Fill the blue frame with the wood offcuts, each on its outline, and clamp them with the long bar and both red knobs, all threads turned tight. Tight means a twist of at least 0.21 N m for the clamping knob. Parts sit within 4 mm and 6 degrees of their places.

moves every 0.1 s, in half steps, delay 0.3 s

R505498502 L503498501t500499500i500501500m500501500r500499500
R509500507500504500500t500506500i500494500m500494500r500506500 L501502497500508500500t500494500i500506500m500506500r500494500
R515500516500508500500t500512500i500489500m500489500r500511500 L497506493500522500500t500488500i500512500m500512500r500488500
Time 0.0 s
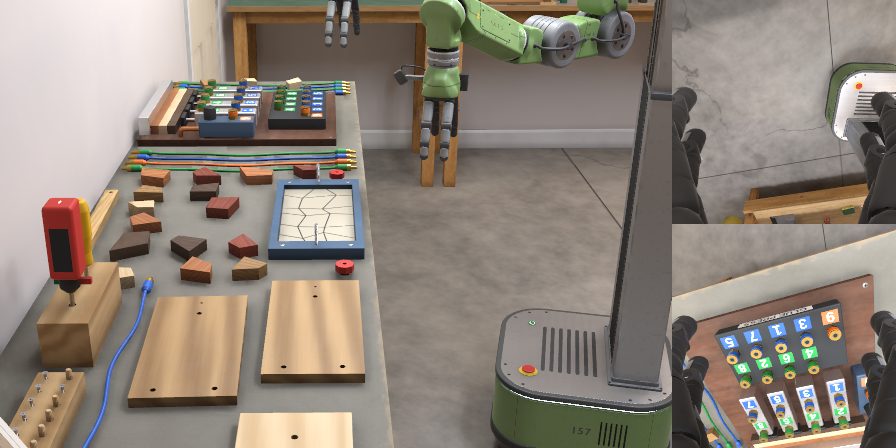C523 R508609798500600500477500403126t518426647i518574647m482574647r482426647e581567810 L554632662500600500523500597126t518574647i518426647m482426647r482574647e612593707

R522504530500514500500t500511500i500489500m500489500r500511500 L492514484500538500500t500489500i500512500m500512500r500488500
R532508546500520500500t500509499i500490499m500490499r500510499e524522523 L487522473500550500500t500491500i500511500m500511500r500489500e480516480
R542512561500522500500t500506500i500489500m500489500r500511500e538518533 L483532461498556501500t500494500i500511500m500511500r500489500
R554512576500522500500t500505500i500489500m500489500r500511500e549514539 L478540453499556503500t500495500i500511500m500511500r500489500
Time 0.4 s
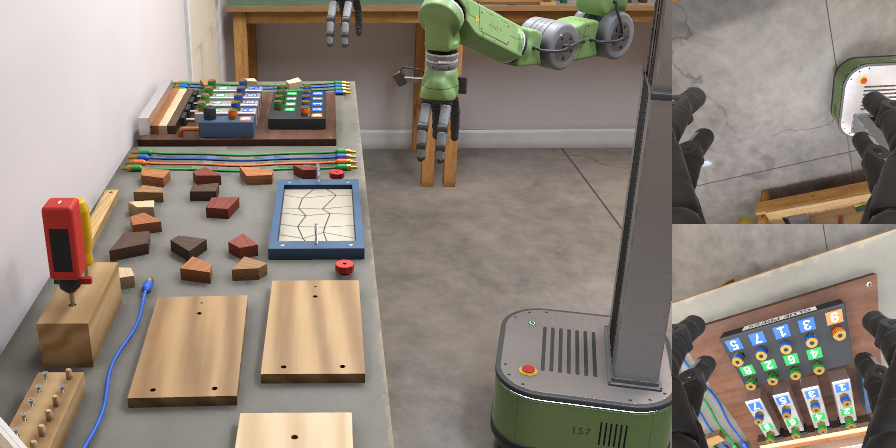C523 R511610803500600500469500405108t518438647i518562647m482562647r482438647e583570812 L552634660501600500543499590107t518562647i518439647m482439647r482561647e611594705

R562518585499522498500t500505500i500488500m500488500r500512500e558510544 L474546448501556502500t500495500i500511500m500511500r500489500e467520463
R565516593499522498500t500507500i500489500m500489500r500511500e559508544 L473542446499558503500t500493500i500511500m500511500r500489500
R567516597501522497500t500508500i500489500m500489500r500511500e557516543 L477538451497558503500t500492500i500511500m500511500r500489500e484518480
R567520597501524497500t500508500i500488500m500488500r500512500 L481534462498558501500t500491500i500512500m500512500r500488500
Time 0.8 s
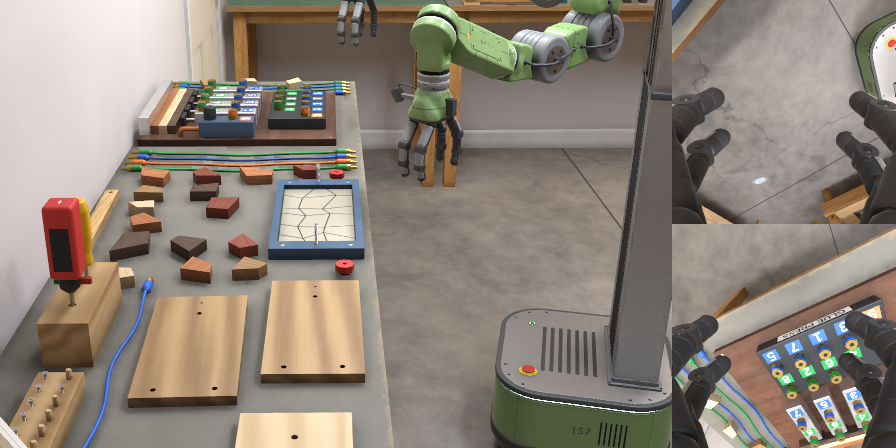C523 R520613817499600500456499410090t518444647i518551647m482551647r482449647e594574820 L547642651501600501573499569090t518556647i518450647m482450647r482550647e604599698

R565516597500524500500t500508500i500490500m500490500r500510500e554512540 L485520472498548501500t500491500i500512500m500512500r500488500
R567520597501522497500t500509500i500495500m500495500r500505500e555506537 L491514482499534503500t500491500i500512500m500512500r500488500
R567520598501522497500t500509500i500497500m500497500r500503500 L497506493499520503500t500492500i500505500m500505500r500495500
R567518597501522497500t500506500i500499500m500499500 L502500499498508501500t500490500i500506500m500506500r500494500
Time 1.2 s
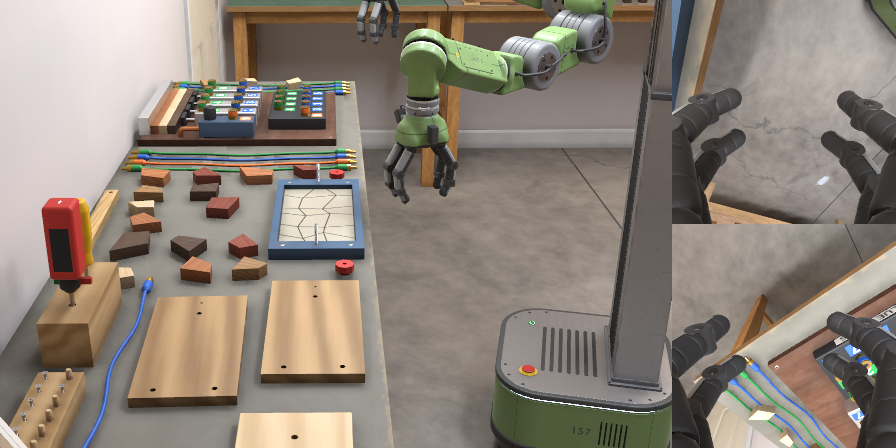C523 R535617839499600500439499421065t518455647i518536647m482536647r482464647e608578829 L542650641501600501595499531062t518544647i518465647m482465647r482535647e599601692

R565518597499522498500t500508499i500484497m500484497r500516497 Lt500488500
R565520597499522498500t500502500i500499500m500499500r500501500 L503498501t500495499i500510498m500510498r500490498
R565520597502522499500t500506499i500494499m500494499r500506499 Lt500485496i500524492m500524492r500476492
R566518595502524499500t500501500i500507501m500507501r500493501 Lt500497499i500502499m500502499r500498499
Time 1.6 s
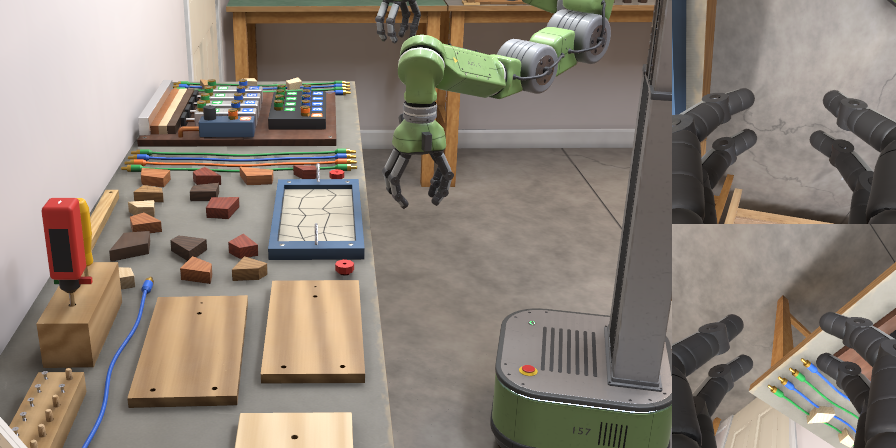C523 R549621860499600499427499432047t518465646i518528646m482528646r482472646e618582837 L542651640500600500597500525043t518531647i518472647m482472647r482528647e599602691

R566518595502524499500 Lt500499501i500492502m500492502r500508502
R567518597501522497500 Lt500504502
R566520595499522498500i500502500m500502500
R564518595500522500500
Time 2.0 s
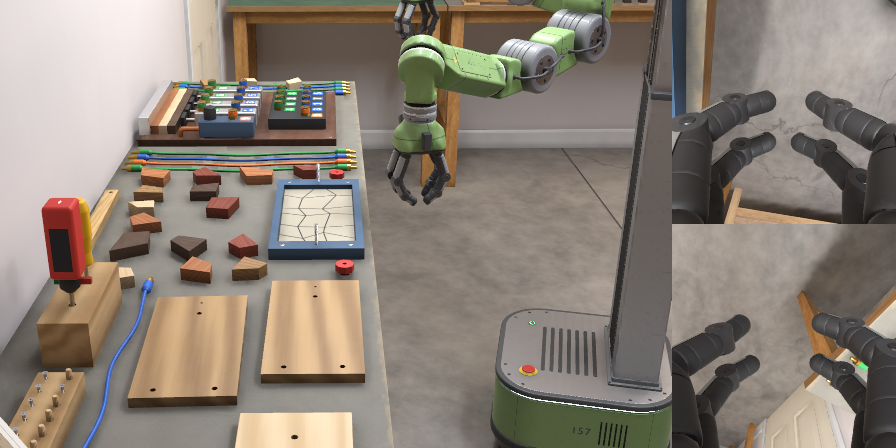C523 R562625878499600500417499444049t518467646i518532646m482532646r482468646e626586843 L542651640500600500597500525030t518525646i518480645m482480645r482520645e599602691

R564518595502522499500
R564518595502522499500
R566518595502522499500e513504540
R566518595502522499500e516498541
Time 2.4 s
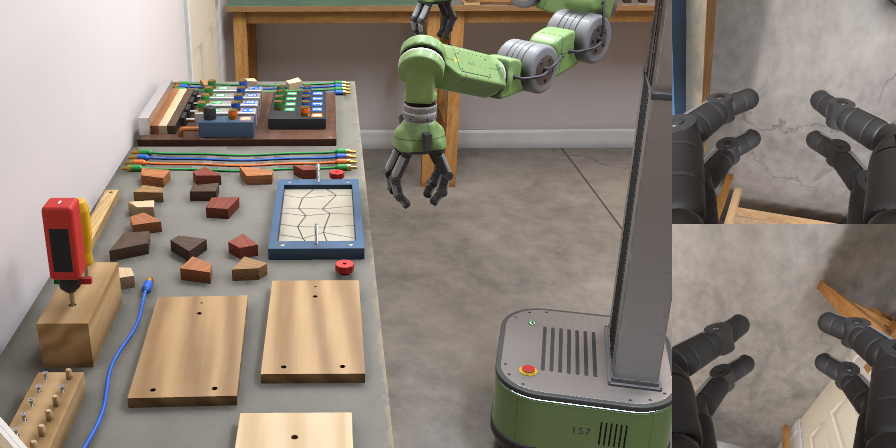C523 R577629901500600500408500460051t518467646i518534646m482534646r482466647e631589850 L542651640500600500597500525039t518527647i518473647m482473647r482527647e599602691

R564518589500522500500
R560516584500522500500
R549512573502524499500
R540510560502524499500
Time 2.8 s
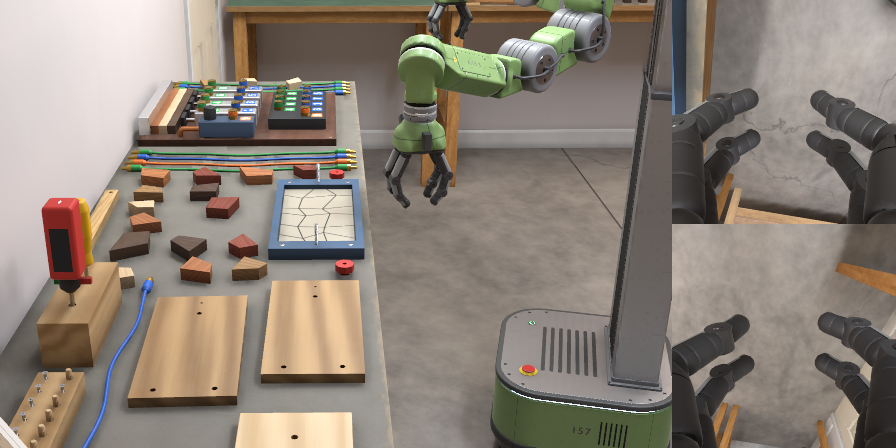C523 R589633919500600499403500474051t518467646i518534646m482534646r482466647e634589860 L542651640500600500597500526039t518527647i518473647m482473647r482527647e599601691

R530508540503518501500
R520504524503512501500
R511500513502508499500
R504498505
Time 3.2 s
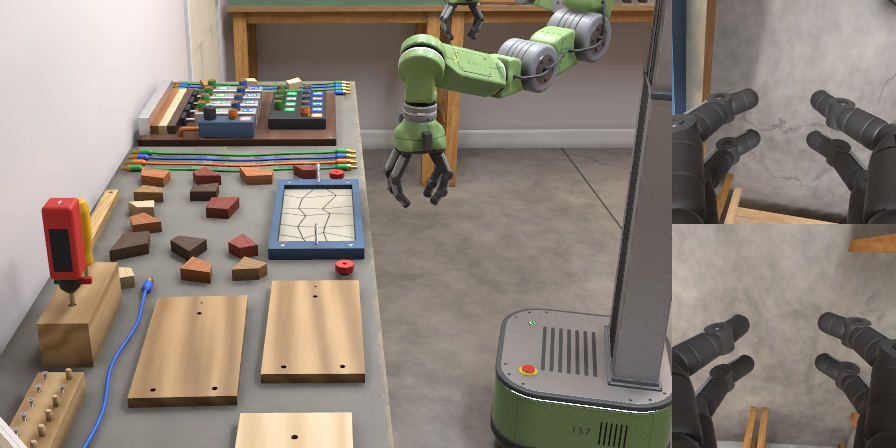C523 R598636932500600499401500490051t518467646i518534646m482534646r482466647e636590868 L542651641500600500597500525039t518527647i518473647m482473647r482527647e599601691

hold
R502500499
hold
hold
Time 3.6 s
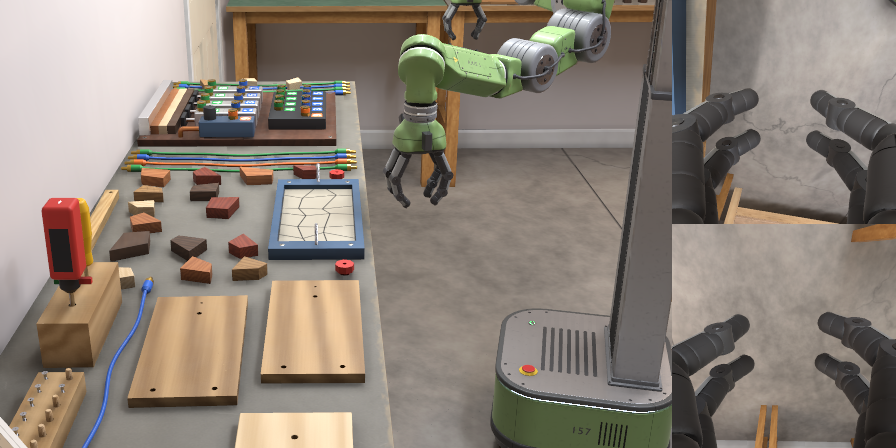C523 R599636934500600500400500493051t518467646i518534646m482534646r482466647e636590869 L542651640500600500597500525039t518527647i518473647m482473647r482527647e599601691

hold
R504498499 L504498500
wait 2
L502498499
R503494501 L502494499
R503482501e500480500 L502482499e497490499
R502468499e500466500 L502466499e497476499
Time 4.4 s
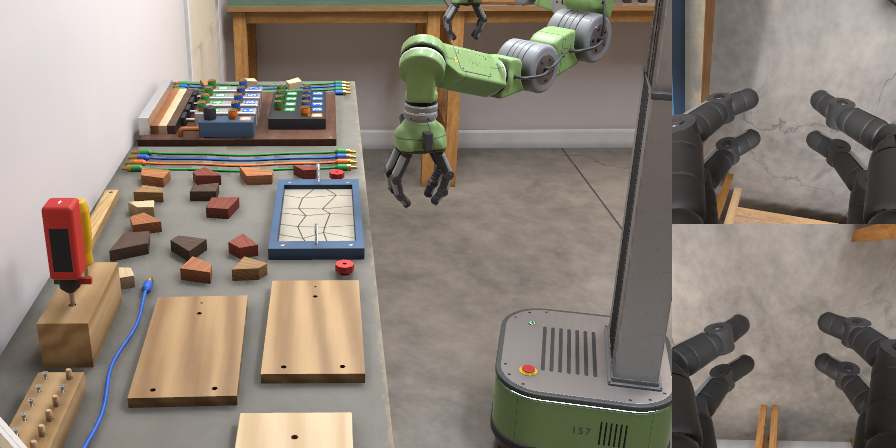C523 R599636934500600500400500493051t518467646i518534646m482534646r482466647e636590868 L542651640500600500597500525039t518527647i518473647m482473647r482527647e599602691

R502454499e498458501 L502452499e497462499
R502456499e498460501 L503456501e498460501
R502458499e498460501 L503458501e498460501
R502462499e498460501 L503462501e498460501
